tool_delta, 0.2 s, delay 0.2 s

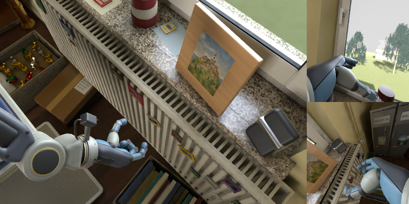R -46 559 192, 41 49 77, 65 43 -62, 40, tips 13 3 102, 13 75 102, 5 37 62, -8 34 55. L -276 314 674, 91 39 11, -3 34 -94, 81, tips 13 10 103, 18 -89 104, 3 -89 105, -11 -90 102. Camera 1682, 0 90 44, 100 0 0

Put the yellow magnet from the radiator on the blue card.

R451564562507512520504t498497498i500503499m500500501r499500500 L500500500
